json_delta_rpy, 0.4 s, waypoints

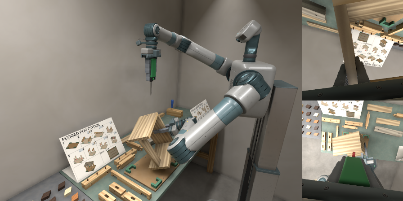R 586 147 641, 1 0 -100, -36 -93 0, 42. L 573 59 258, 91 -9 -39, -2 96 -28, 18. Base. Camera 305 1106 823, 27 -91 -31, -96 -28 1

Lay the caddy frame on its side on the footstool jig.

{"right": {"position": {"x": -0.9, "y": -0.5, "z": 1.1}, "grip": 0.25}, "left": {"position": {"x": 18.0, "y": 18.0, "z": 4.6}, "rotation": {"roll": -2.7, "pitch": 13.9, "yaw": 10.1}, "grip": 0.00}, "base": {"forward": 0.1, "left": -0.1, "turn_left": 0.0}}
